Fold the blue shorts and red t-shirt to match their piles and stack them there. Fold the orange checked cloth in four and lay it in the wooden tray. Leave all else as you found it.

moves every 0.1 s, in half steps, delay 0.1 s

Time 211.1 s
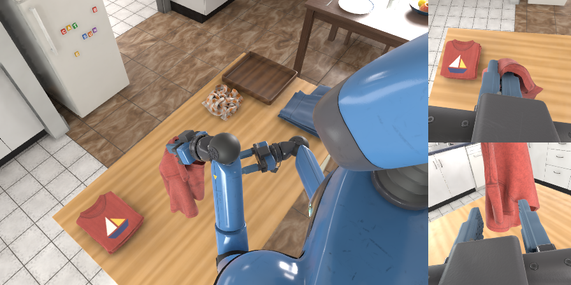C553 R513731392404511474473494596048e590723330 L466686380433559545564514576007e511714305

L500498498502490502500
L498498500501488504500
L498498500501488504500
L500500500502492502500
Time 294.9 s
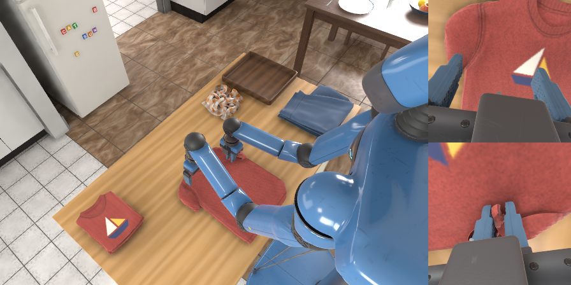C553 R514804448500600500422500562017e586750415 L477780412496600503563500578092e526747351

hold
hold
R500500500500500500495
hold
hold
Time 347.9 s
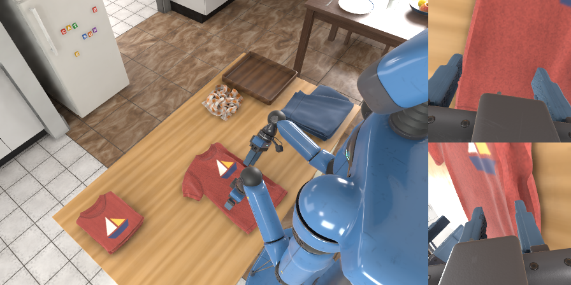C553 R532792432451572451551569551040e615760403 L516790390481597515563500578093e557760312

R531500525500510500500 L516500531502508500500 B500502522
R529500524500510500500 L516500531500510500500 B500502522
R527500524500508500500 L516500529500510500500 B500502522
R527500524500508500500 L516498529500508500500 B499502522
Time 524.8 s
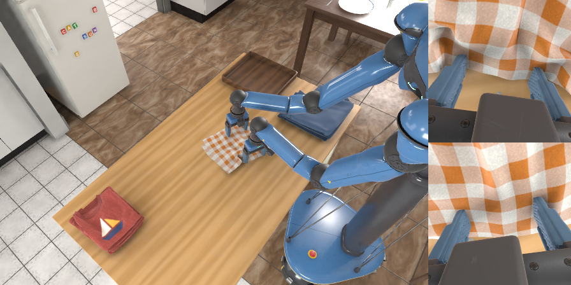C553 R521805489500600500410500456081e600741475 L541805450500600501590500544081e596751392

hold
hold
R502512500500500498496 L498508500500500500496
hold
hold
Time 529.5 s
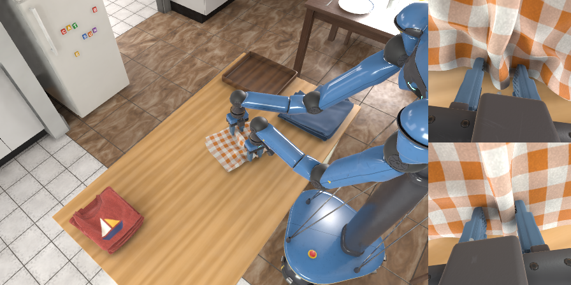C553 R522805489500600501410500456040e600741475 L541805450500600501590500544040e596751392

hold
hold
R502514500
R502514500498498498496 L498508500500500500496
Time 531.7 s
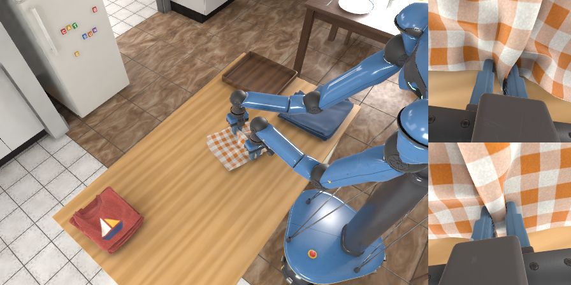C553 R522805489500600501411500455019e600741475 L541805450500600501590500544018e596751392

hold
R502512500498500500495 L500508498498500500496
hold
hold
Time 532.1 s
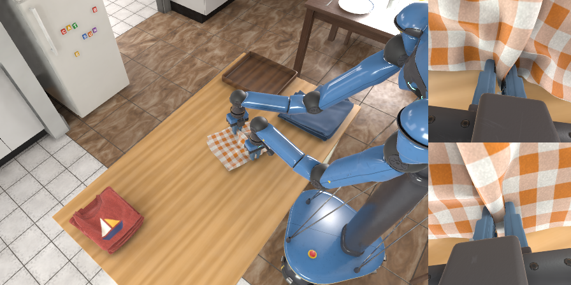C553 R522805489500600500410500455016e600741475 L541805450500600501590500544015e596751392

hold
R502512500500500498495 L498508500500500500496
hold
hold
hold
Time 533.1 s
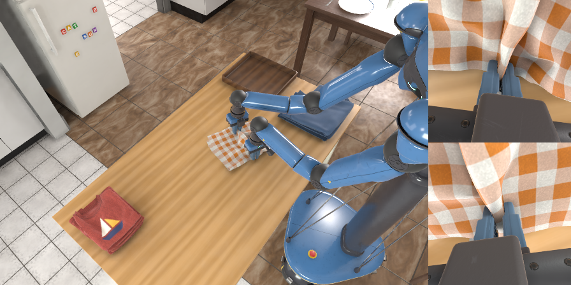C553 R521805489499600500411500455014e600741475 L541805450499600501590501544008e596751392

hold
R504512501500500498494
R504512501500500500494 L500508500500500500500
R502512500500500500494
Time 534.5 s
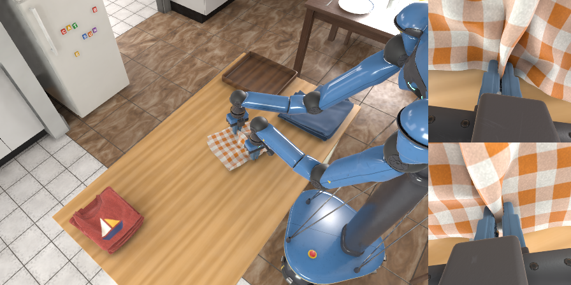C553 R521805489499600501411500455012e600741475 L541805450499600501590500545007e596751392

R506496503500502498517
R508496503
R507496505
hold
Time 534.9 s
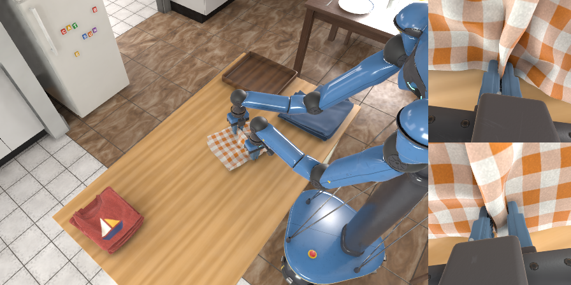C553 R523804489500600500410501456019e601741475 L541805450499600501590500545007e596751392

R500502502
R500506500
R500508500
R500508500
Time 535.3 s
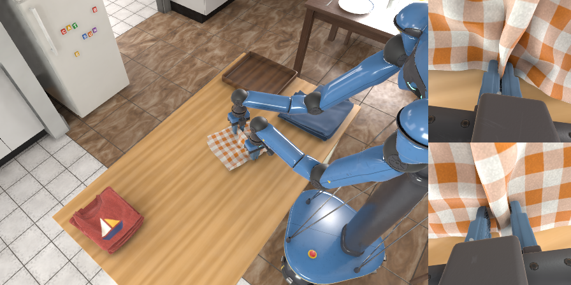C553 R523805489500600500410501456029e602742475 L541805450499600501590500545007e596751392

hold
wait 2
R498506500
R498510500
hold
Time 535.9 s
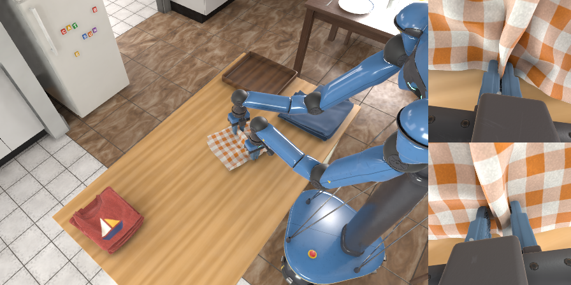C553 R523805489500600500410500456029e601742475 L541805450499600501590500545007e596751392

R500510500
hold
R500512500500500500495
hold
hold
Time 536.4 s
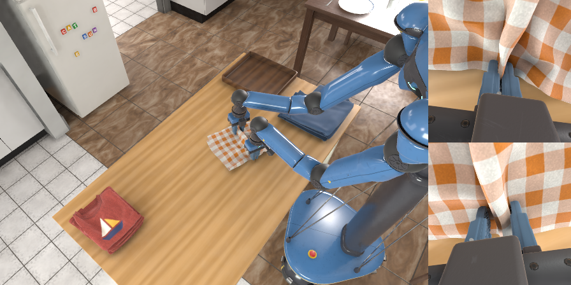C553 R523805489500600501410500456029e602742475 L541805450499600501590500545007e596751392

R500510500
R502510500500498498495
R502512500
R502512500498500500496
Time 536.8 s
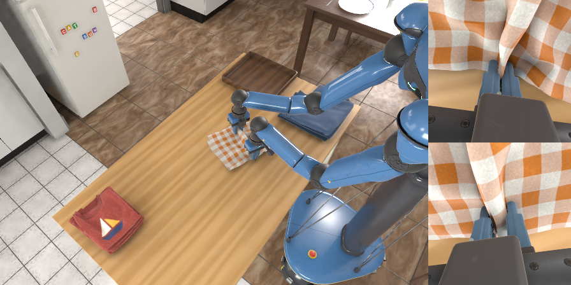C553 R523805489500600501410500455020e601742475 L541805450499600501590500545007e596751392

hold
R502512502500500498494
hold
R502512500500500498495
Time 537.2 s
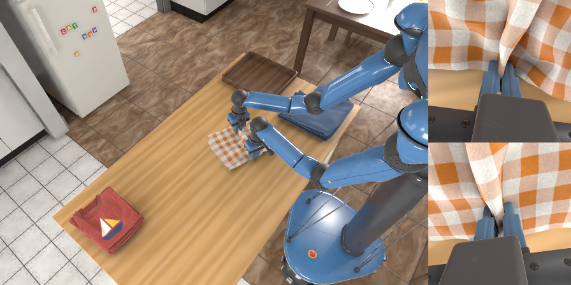C553 R523805489500600500410500456014e601742475 L541805450499600501590500545007e596751392

hold
R504512501500500500497
hold
hold
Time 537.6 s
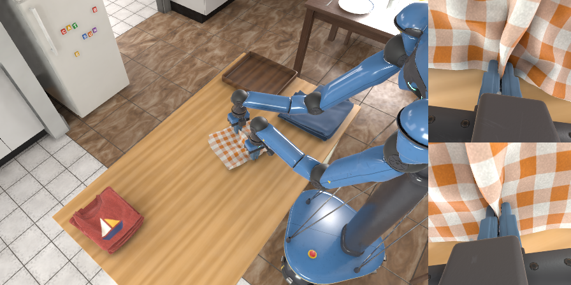C553 R523805489499600501410499456007e602742475 L541805450499600501590500545007e596751392

hold
R504514501
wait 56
R504512501
R504506501499504496500 L500502498498504498500
R504498501499506496500 L500492498496508497500
R502486500498504502500 L500480500496506501500
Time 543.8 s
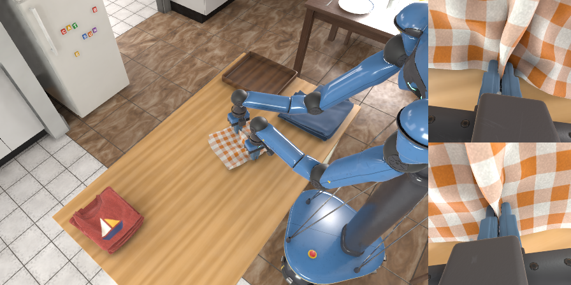C553 R523805489500600500410500457007e601742475 L541805450500600500590500543007e596751392

R502472500495502507500 L500468500497502508500
R502464500494500511500 L502464498494500511500
R502464500494500513500 L504464501494500515500
R500466500494500513500 L502466500494500515500
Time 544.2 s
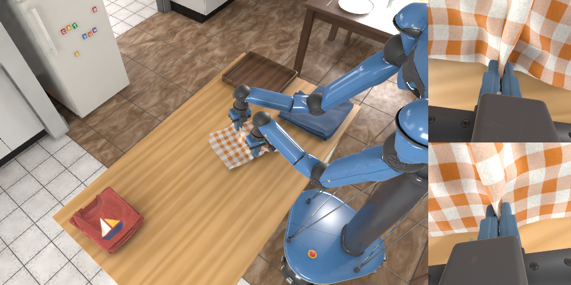C553 R523799489494600497409493458007e604744476 L541798450494600496591507541007e596751393

R500466500494500513500 L498468500492500513500
R498466500492502513500 L498466500492500513500
R498468500492502513500 L498464500494500513500
R500466500494500515500 L498466498494500513500
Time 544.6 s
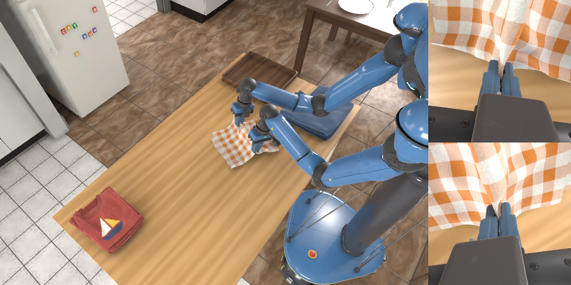C553 R523791489484598491410481460007e609747476 L541790450483598491589519540007e599751394

R500466500494500515500 L498468498494502515500
R500472500494500511500 L500472498494502511500
R500480498497500508500 L500480500495500507500
L496490499497500506500
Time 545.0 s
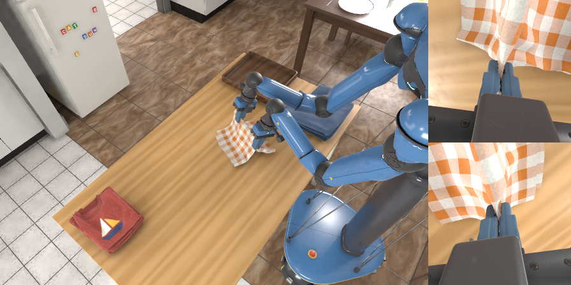C553 R523784489474596488413471461007e613749477 L540784449474596488588529539007e600752395

R498498500
R498500500498500500500
hold
L502500500
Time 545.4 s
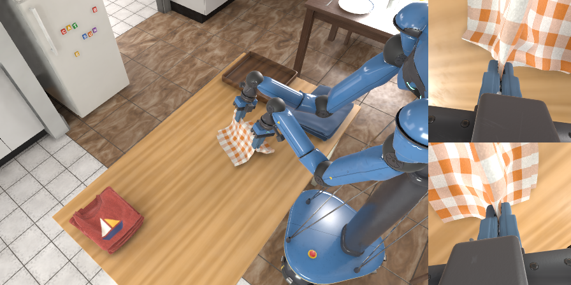C553 R523784489473595487413470461007e613749477 L540783449472595487587531538007e600751395

hold
hold
R500488500499502504500 L500488500497500504500
R500474500497502508500 L498474500497502508500
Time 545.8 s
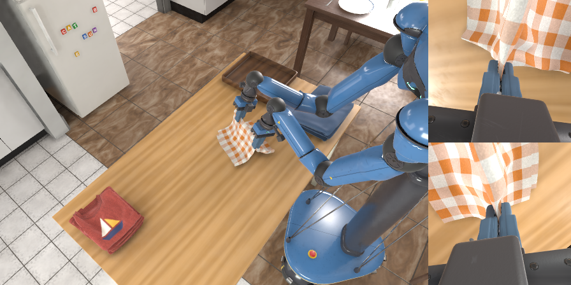C553 R523783489473595487413470461007e613749477 L540783449472595487587531538007e600751395

R500460502496504512500 L496462499497504510500
R499450504496506516500 L494454499494504513500
R498448502496506516500 L490450499494504513500
R496452501496506514500 L488452498496506514500
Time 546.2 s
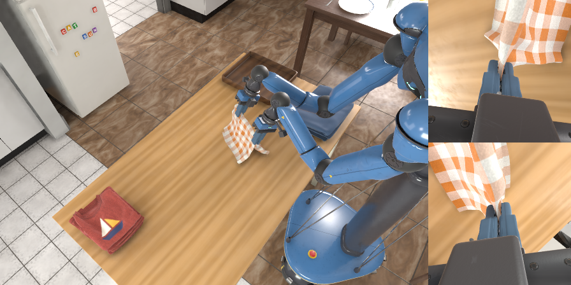C553 R523774490463592485415460465007e615750478 L539774449463592484585540535007e601751397

R493452503496510514500 L482452499498510514500
R493452505496512512500 L476452499496512512500
R491454505496514512500 L468454497496514512500
R487456504496518512500 L464456499496518514500
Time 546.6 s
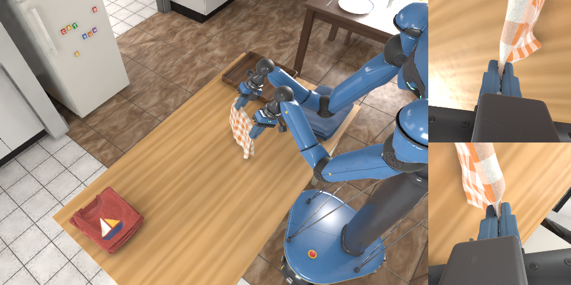C553 R521763491453587486417451473007e616750478 L534763449454587486583548527007e600750398

R487460506496518512500 L462458499496518512500
R487462506496518512500 L460462498496518512500
R485468508497518510500 L457470502497518510500
R483476508499516508500 L459476504499516508500
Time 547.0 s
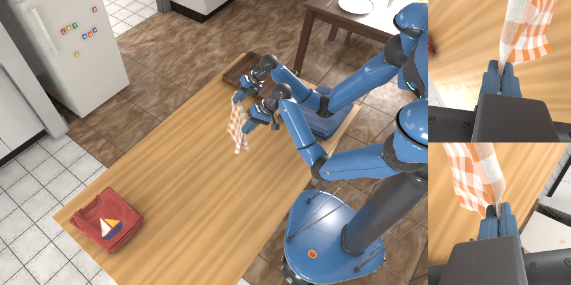C553 R518754492444582491419443486007e615750478 L525754449445583491582556514007e597749399

R483478508499516506500 L459478506499516508500
R480480509499516506500 L457480506499516506500
R478480511499516506500 L454480508499516506500
R476482511499516506500 L454482510499516506500
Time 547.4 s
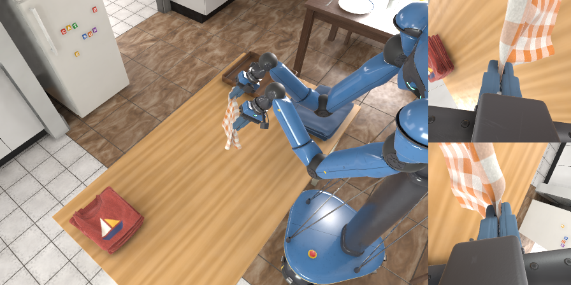C553 R514750494440580498420440497007e613749478 L515750450440580497580560503007e593747400

R474486510499516506500 L452484511499516506500
R472488512501514504500 L449486515501514504500
R472488514501514504500 L449490515501514504500
R472492514502514502500 L449492515501516504500
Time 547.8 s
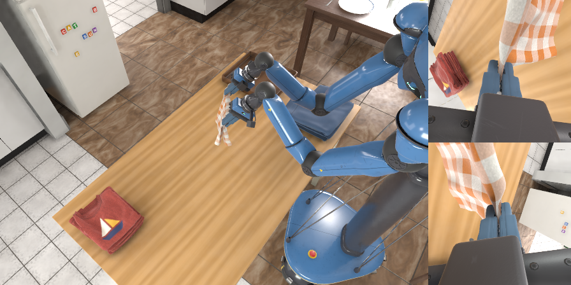C553 R508747497437577505423437506007e609747478 L504746454437578504577563494007e588744401

R474494512502512502500 L458494514502512502500
R483498508500510502500 L470496510502508502500
R491498505 L487498504
R500498502 L498498502
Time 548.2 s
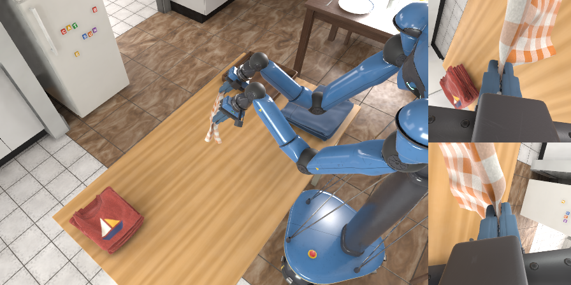C553 R503746499437577510424436512007e606744478 L496746456437577510576564488007e583741402

hold
hold
hold
B500498494
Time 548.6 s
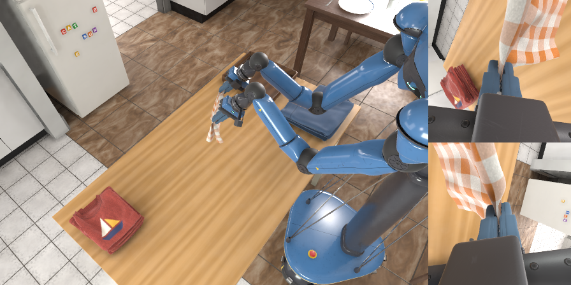C553 R503746499436576510425436512007e606744478 L496746456436576510576564488007e583741402

B499494482
B499490469
B498486456
B498482445
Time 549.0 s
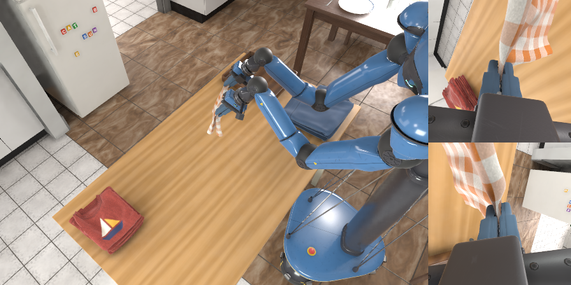C553 R511746512437577515426436517007e610744483 L501746470437577515575564483007e583741408

B497480436
B497478432
B497478430
B497478431
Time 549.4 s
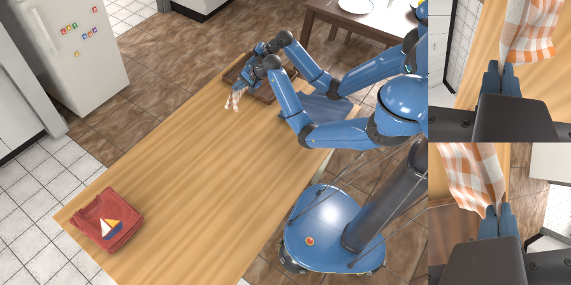C553 R539746549442577527431436532007e629744498 L521746509441577527570564468007e589741431

B496480435
B497482442
B498485452
B499489464
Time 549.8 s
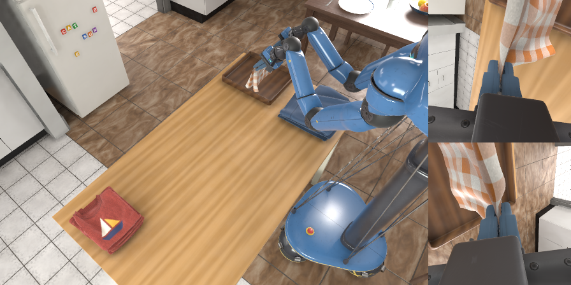C553 R573746577448576538438435545007e652744510 L547746542447576537562565456007e599741452

B499493478
B500497491
hold
hold
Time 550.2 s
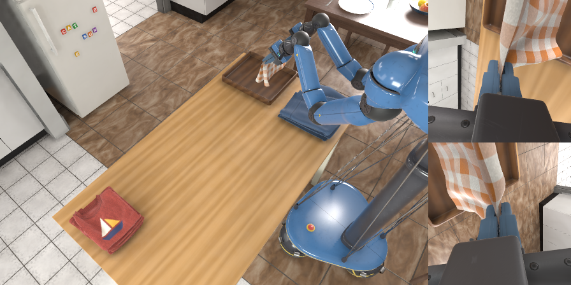C553 R584746584450576541441435548007e662744514 L556746550450576540560565452007e604741460

hold
hold
hold
hold
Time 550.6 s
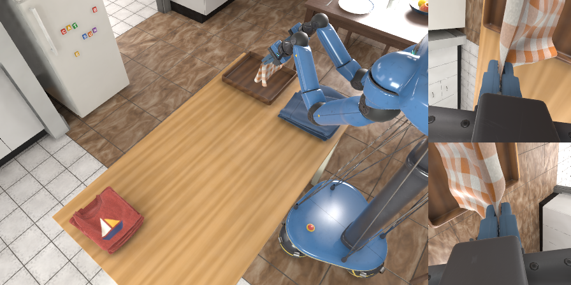C553 R583746584450576541441436548007e661744514 L556746550450576540560564452007e604741459

hold
hold
hold
hold
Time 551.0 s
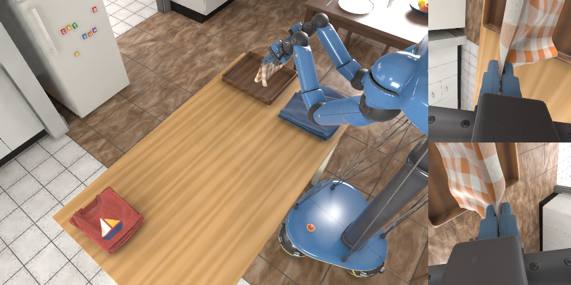C553 R583746583450576541441436548007e661744514 L556746550450576540560564452007e604741459

hold
R493500507 L493500507
R484502514502500502500 L484502514502500502500
R477504523 L477504523
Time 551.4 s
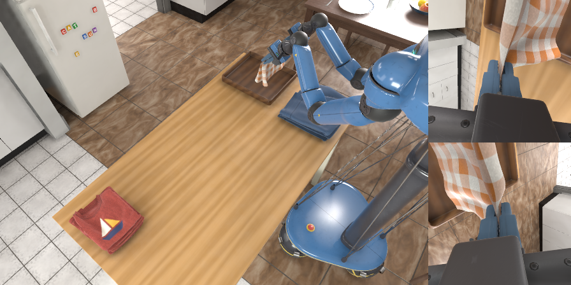C553 R582746585450576541441435548007e661744514 L554746551449576541560565452007e604741460

R469504530504500503500 L470506528502500502500
R467504532503500505500 L467504532503500505500
R467508530503500505500 L467508530503500505500
R467508530503500505500 L467508530503502505500
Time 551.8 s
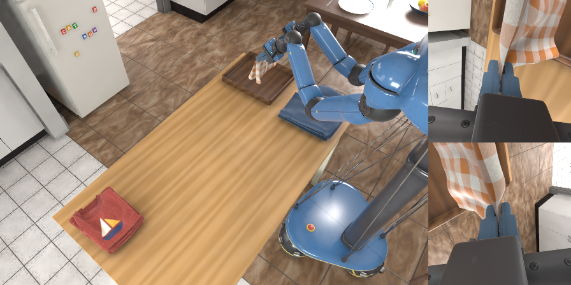C553 R575747591448574542442433547007e658741517 L548747557448574542558567454007e601737463

R468508528503500505500 L467508530503502505500
R468508528503500505500 L470508528505500505500
R468510528503500505500 L468510528505500505500
R470512528505500505500 L468510528503500505500
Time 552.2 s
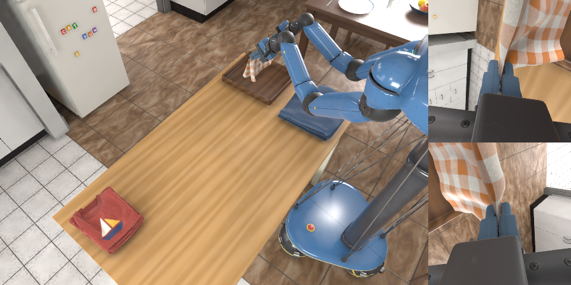C553 R568750598446572544444430545007e654737520 L541750564445571544555570455007e598734466

R470512528505500505500 L470512528503500505500
R468512528503500507500 L470514528505500505500
R468512526503500507500 L470514526505500505500
R470516526505500507500 L468514526505500507500
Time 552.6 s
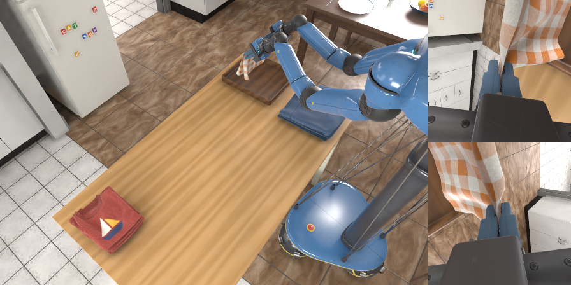C553 R560753605443568546447427543007e651732524 L533753571443568546553573458007e595729470

R470518526505500507500 L468518524503500507500
R470520526505500505500 L470520526503502505500
R470522524503500505500 L470520526505500505500
R471522522503500505500 L470522524503500505500
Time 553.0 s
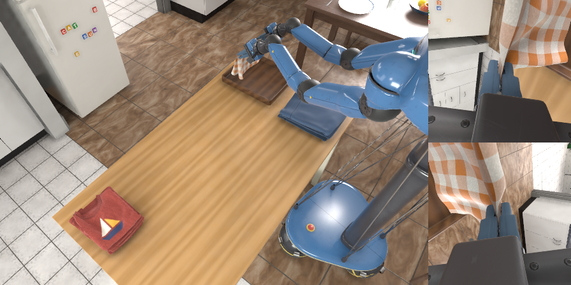C553 R553757611440564548450423540007e647726527 L526757577440564548550577459007e592723474

R473522522 L473522520503500505500
R477518517502500502500 L477518517
R486512510502500502500 L486514512
R493506503 L495506505
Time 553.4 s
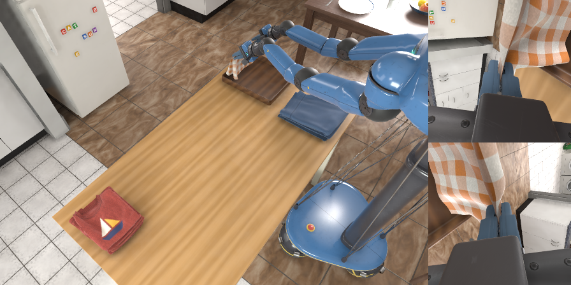C553 R548762615439562549452422539007e642717531 L520762581439562549548579461007e588712479

hold
hold
hold
hold
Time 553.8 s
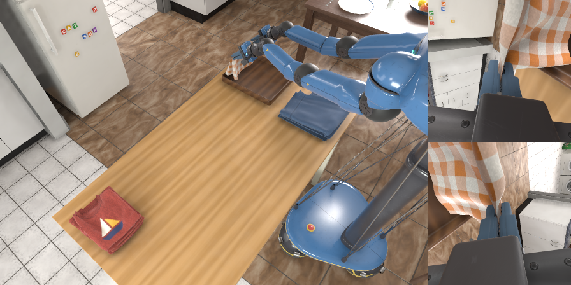C553 R547763615439562549452421539007e641715532 L520763582439562549548579461007e587709481

hold
hold
hold
hold
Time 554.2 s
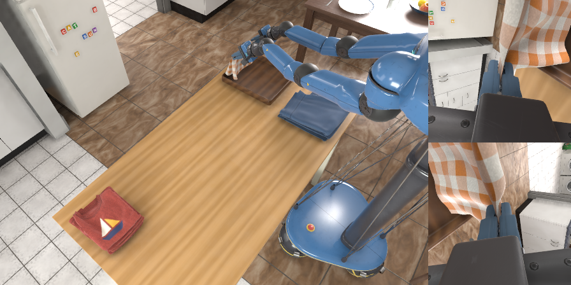C553 R547763615439562549452421539007e641715532 L520763582439562549548579461007e587709481

R504506501 L502506498
R506514499 L505512497
R509518495 L509516493
R514518490498500500500 L514520490498502498500
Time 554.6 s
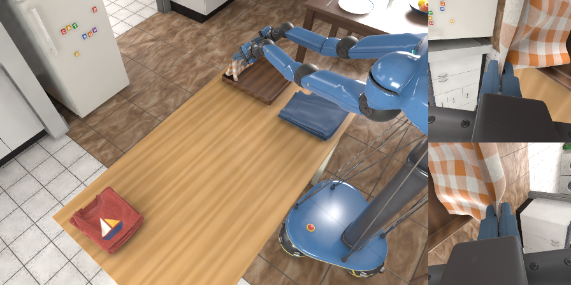C553 R548765615439562549452421539007e641715532 L521765581439562549548579461007e587709481

R520514485496500497500 L520518485497502495500
R523514481497500495500 L523512481
R523512481499500496500 L523512481496500497500
R523512483499500496500 L521514481497500495500
